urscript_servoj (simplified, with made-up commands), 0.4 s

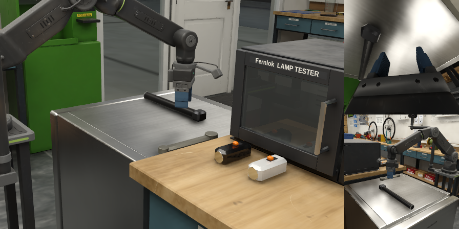R joints 9 49 69 0 63 39, 540 -137 84, 0 0 -100, -75 -66 0, 64. Camera -291 -1108 457, 60 74 -31, 78 -62 3
servoj([0.1609, 0.8511, 1.2009, -0.0032, 1.0928, 0.6873])
rq_move(80)

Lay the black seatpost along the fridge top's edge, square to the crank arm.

servoj([0.0524, 0.9341, 1.0524, -0.0030, 1.1514, 1.1182])
